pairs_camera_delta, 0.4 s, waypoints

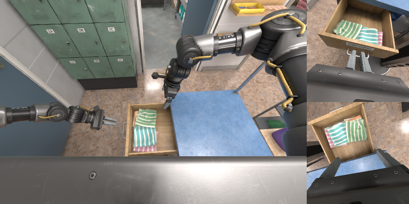R 61 -25 631, -20 51 83, 2 -85 53, 110. L -244 127 714, 75 30 59, 8 85 -53, 14. Base. Head 0 58. Camera 1546, 0 -53 -85

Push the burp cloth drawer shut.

R: position x=+33 y=-1 z=-22 rotation rx=-0.1 ry=+0.0 rz=-0.1 | L: position x=-2 y=+20 z=+12 rotation rx=+0.4 ry=+3.6 rz=-2.2 | base forward=+0 left=+0 turn_left=+0.0 | head pan=+0.1 tilt=+0.0
